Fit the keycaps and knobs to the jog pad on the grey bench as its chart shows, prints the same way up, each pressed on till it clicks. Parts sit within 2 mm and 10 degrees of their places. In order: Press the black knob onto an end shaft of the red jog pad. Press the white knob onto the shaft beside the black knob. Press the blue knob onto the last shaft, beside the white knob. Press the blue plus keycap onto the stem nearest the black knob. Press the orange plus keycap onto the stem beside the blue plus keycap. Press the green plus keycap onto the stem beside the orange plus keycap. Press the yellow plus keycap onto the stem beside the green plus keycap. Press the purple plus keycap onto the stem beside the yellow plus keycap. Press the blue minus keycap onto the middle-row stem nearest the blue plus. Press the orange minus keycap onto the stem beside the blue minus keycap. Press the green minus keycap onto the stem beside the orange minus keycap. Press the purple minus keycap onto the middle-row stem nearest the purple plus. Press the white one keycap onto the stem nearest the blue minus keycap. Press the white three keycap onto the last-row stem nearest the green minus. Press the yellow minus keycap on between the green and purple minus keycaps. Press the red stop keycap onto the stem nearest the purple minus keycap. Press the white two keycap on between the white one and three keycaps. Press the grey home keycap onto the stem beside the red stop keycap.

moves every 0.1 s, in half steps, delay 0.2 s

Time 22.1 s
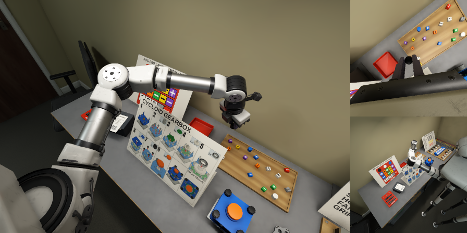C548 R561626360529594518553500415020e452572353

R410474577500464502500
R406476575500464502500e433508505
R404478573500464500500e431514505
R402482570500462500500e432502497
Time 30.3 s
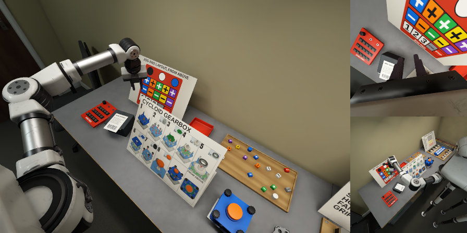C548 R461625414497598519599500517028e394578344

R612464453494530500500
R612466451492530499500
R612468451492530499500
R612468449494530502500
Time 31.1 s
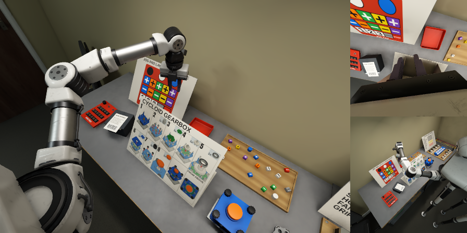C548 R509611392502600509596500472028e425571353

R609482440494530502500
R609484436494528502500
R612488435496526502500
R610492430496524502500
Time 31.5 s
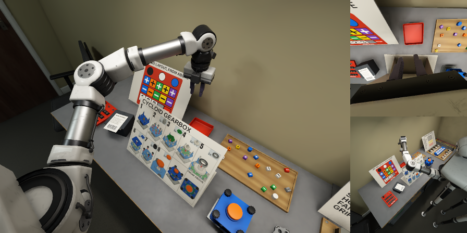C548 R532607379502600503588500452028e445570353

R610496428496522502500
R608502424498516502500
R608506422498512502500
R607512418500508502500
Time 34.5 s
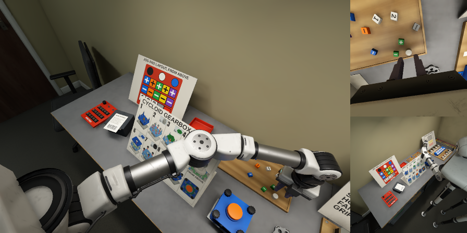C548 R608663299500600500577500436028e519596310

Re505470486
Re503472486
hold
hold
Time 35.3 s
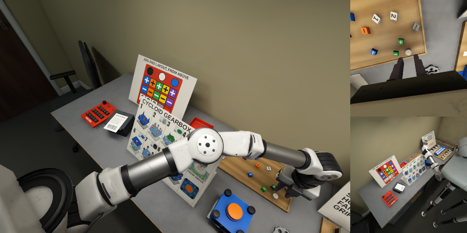C548 R608663299500600500577500436028e519590307

R500550500
R500548500
R500536500
R500522500
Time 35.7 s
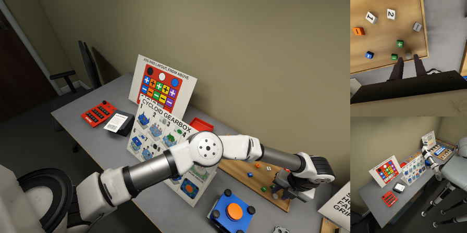C548 R608672299500600500577500436028e520595307

R500510500
hold
hold
hold
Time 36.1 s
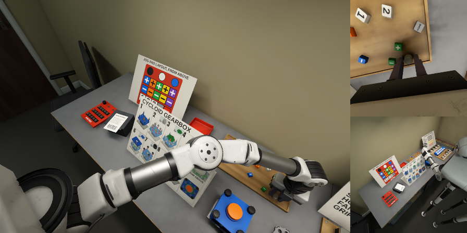C548 R608676299500600500577500436028e520597306

R500500502500502500484
hold
R500500500500500500500
hold
hold
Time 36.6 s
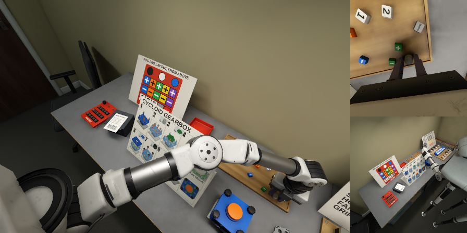C548 R608676299500600500576500435028e520597307

hold
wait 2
R500474502
R493448507
R472428530e469434542
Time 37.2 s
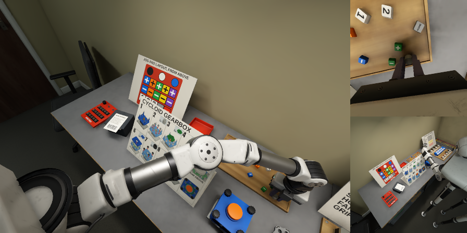C548 R608676299500600500576500435020e520596307

R444426552
R424430574500496500500
R413442583498494500500
R409452587498492502500
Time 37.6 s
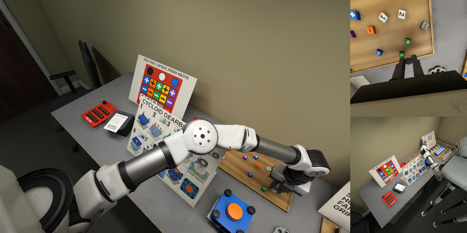C548 R601661307501600501576500436020e510581319

R407458589500492502500e408464577
R407462589500490502500e401486578
R405466591498488502500e400494572
R405468591498486502500e399498564
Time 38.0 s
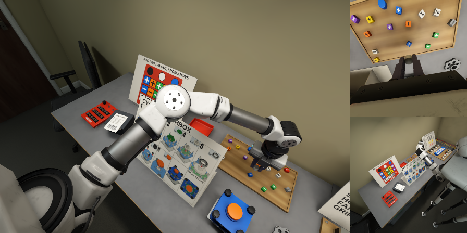C548 R582651325501600501580500440020e491572336

R405468591500486500500e397506558
R405470591500486500500e398508548
R405472591500484500500e403496534
R405472589500482502500e405502529
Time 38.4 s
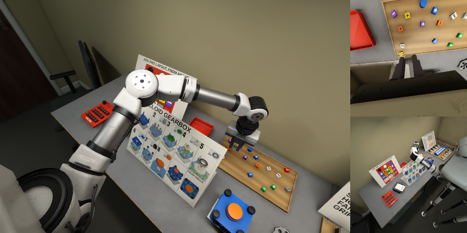C548 R562644344501600500586499448020e469572348

R405470587500480502500e408510525
R403472587500478502500
R403472587500478500500
R405472585500478500500e420492502
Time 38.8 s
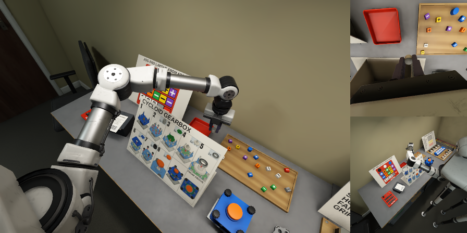C548 R541638363500600500592500461020e449572353

R403472583500476500500e421510504
R403470581500474502500e428510500
R401470578500472502500
R402468574500470502500
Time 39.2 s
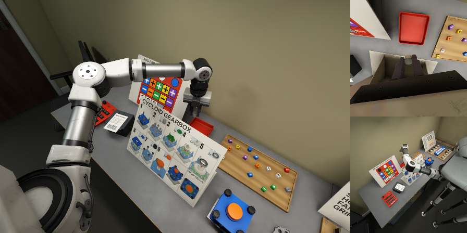C548 R521632381501600500597499477020e432573354

R400470572500466500500
R398474568500464500500
R395480562500462500500
R393486556500462502500
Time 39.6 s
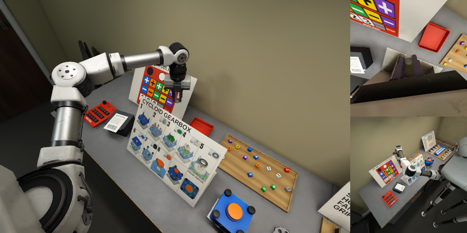C548 R500626397501600500600499500020e419570351

R390494551500460502500
R388506545500460500500
R387516539500460500500
R385528537500462500500
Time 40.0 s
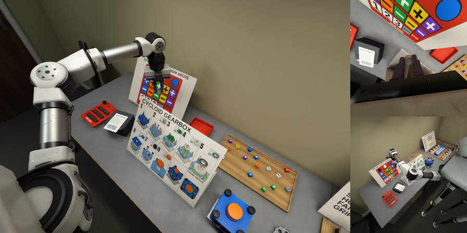C548 R477623408500600500596500529020e408570347

R385536535500466502500
R385544533500468502500
R387548533502470500500
R387554533502472500500
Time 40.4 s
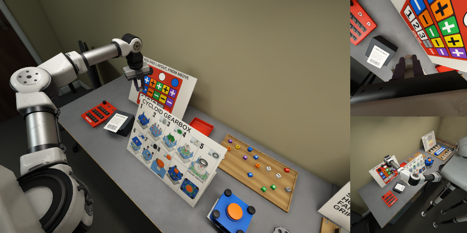C548 R453630416500600499585500553020e397573343

R389558531500476500500
R389562529500480502500
R391566527500482502500
R398566526500484500500
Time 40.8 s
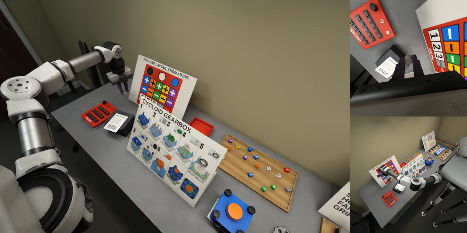C548 R429641423500600500573500568020e389580341

R408566525500488500500
R424562520502492500500
R441556515
R463548509
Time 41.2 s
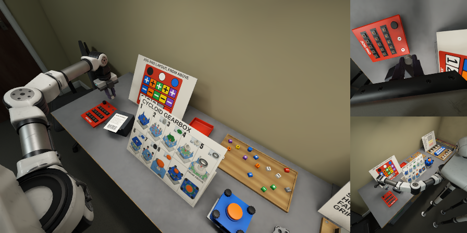C548 R408655429500600499565500576020e386589341

R484540505
R496528502
R498518500
hold
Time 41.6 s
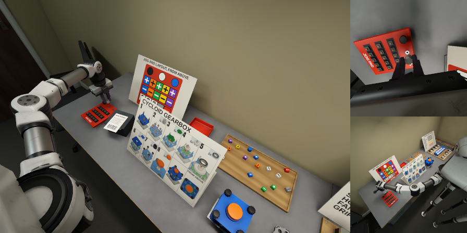C548 R401665430500600500565500576020e386594342

R500502500
hold
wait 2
R498504498
R496510496498500500500
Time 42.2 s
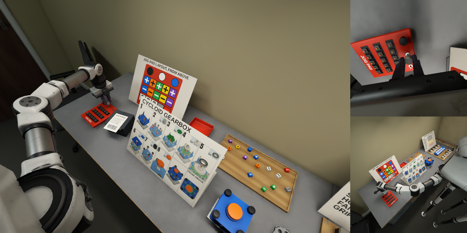C548 R401666430500600500565500576020e386595342

R498514496
R500514500
R500514500
R500516500
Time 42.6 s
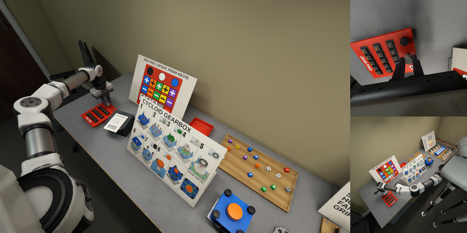C548 R401669430500600499565500576020e386596342

R500516500
R500516500
R500518500
R500522500
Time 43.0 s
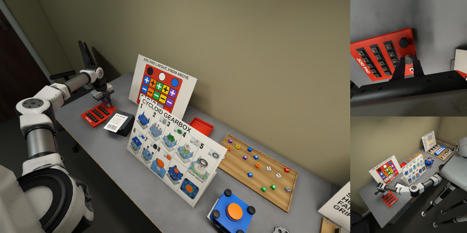C548 R401672430500600499565500576020e386597342

R500524500
R500520500
R500508500
R502496500
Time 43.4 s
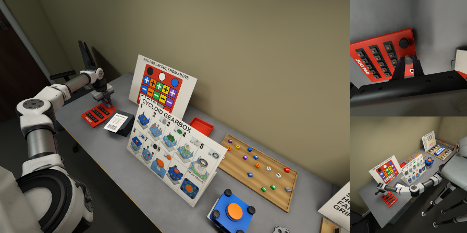C548 R401672430500600500565500576020e386598342

R502494500
hold
hold
R500494500
hold
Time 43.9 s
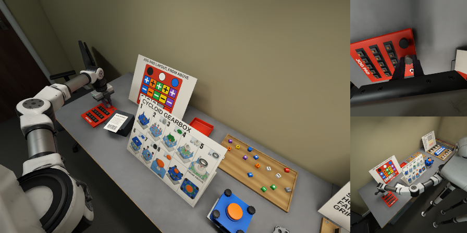C548 R401672430500600499565500576020e386598342

hold
R500496500
R500498500500500500510
R500498500500500500508
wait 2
R500496498
R502474498
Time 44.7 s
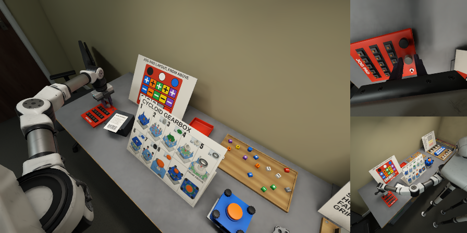C548 R401671430500600500565500576028e386597342

R508446499
R537420495500502502500
R567410491502508502500
R591414487502514502500
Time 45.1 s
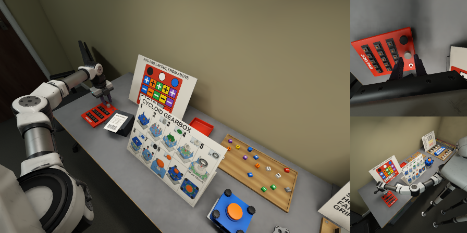C548 R404661429500600500565500576028e386591341

R604422484502518502500
R610430483502520502500
R612436481504524502500
R612442479504528504500
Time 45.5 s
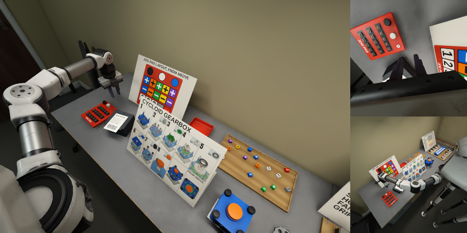C548 R425644426498600502574500568028e390580342

R610444477506530504500
R610448477506532502500
R611452473506534502500
R611458471506536502500e539482513
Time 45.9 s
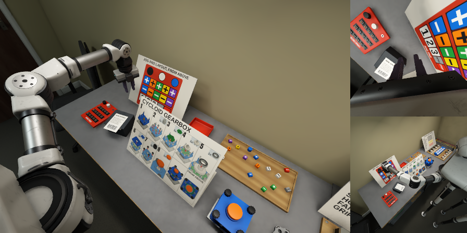C548 R448633421496600507587500550028e397572343

R611464467508538503500e533504517
R609472461508540503500e531508516
R608480456510542501500e533500515
R606488454510542501500
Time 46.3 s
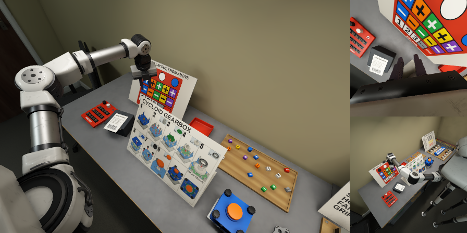C548 R472625414496599513597500524028e405571347

R606498450508540501500
R608506448508538499500
R609512446508536499500
R611516447508534499500
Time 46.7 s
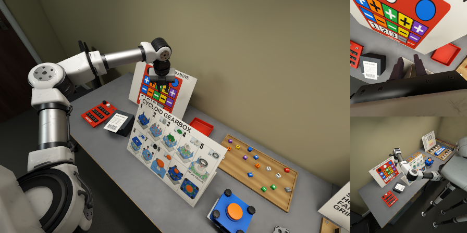C548 R494624403501598520600500495028e413570349

R613520447506532498500
R613522447506530496500
R613524447506528496500
R615526447506526496500
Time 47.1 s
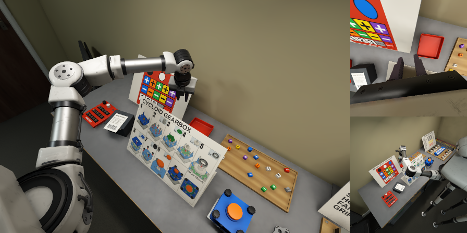C548 R518628392507597524596500471028e426571353

R617526447504524498500
R618526449504524498500
R618528449504522496500
R618530449504520496500
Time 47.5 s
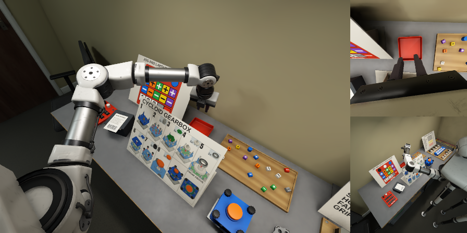C548 R542633381513596526589501454028e445575354

R620530449504518496500
R620530449502516498500
R620532449502514498500
R620534449502512496500
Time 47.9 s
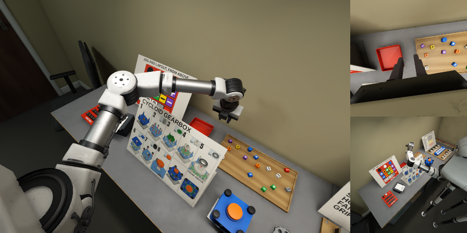C548 R568640370518595526582500442028e466580352

R618536451502510496500
R606536456502508498500
R589534463
R558532477
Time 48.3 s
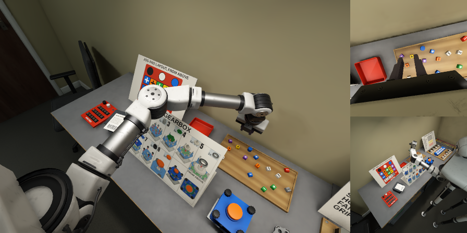C548 R592647359521594525577500436028e489587342

R531530488
R512524499
R504516502
R500508500
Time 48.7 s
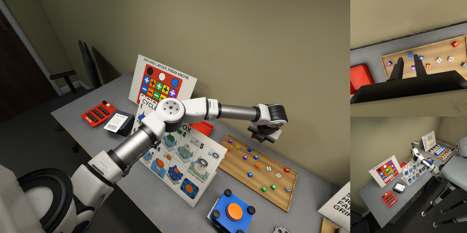C548 R601653356522594526577500436028e498592336

hold
hold
hold
hold
Re504478494
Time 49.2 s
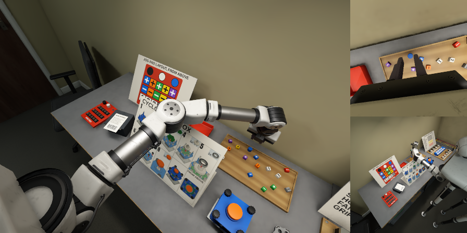C548 R601654356522594526577500436028e498592336

R500500500500502500500e505462490
Re505456486
R500500498e505460484
Re512462481
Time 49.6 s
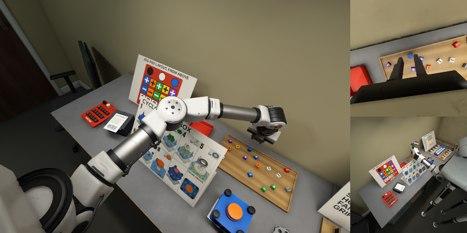C548 R601654356522594526576500435028e498586335

hold
hold
hold
R500522500
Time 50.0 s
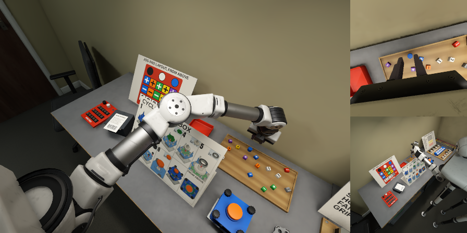C548 R601654356522594526576500435028e499581332

R500544500
R500560500
R500564500
R498562500e510524497
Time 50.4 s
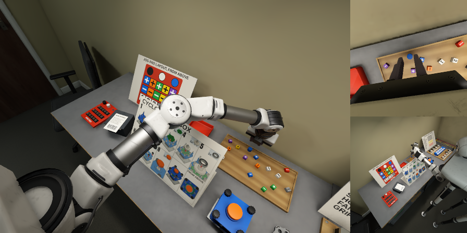C548 R601662356522594525576500435028e500585332

R500556500e506524496
R500542500502498498500
R500532500
R500520500
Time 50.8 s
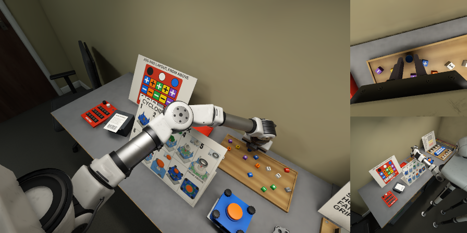C548 R601673356522594526576500436028e502591332

R500514500
hold
hold
R500502500500500500484
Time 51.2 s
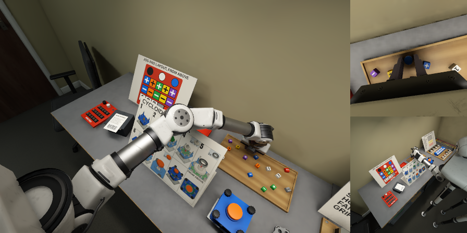C548 R601676356522594527577500436028e502592332

hold
hold
R500502500
hold
hold
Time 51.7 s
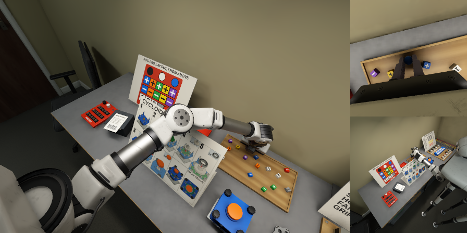C548 R601676356523594527577500436020e502592332

R500476500
R494450502
R471420512
R442408521500496500500
R415412531498492500500e414428547
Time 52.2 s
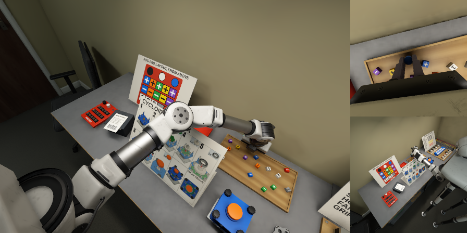C548 R600670356523594527577500436020e499586334

R399426536498488502500e404442549
R390438541500486502500e396460550
R388444541500482502500e392482550
R386448545500480500500e390498547
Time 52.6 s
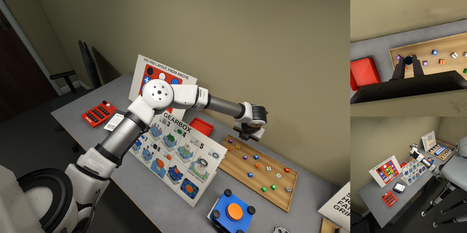C548 R582653363521594528581500441020e479573344

R386454547498478500500e391504539
R386456547500476500500e393502530
R386458547500474502500e396512524
R388460549500474502500e403502512
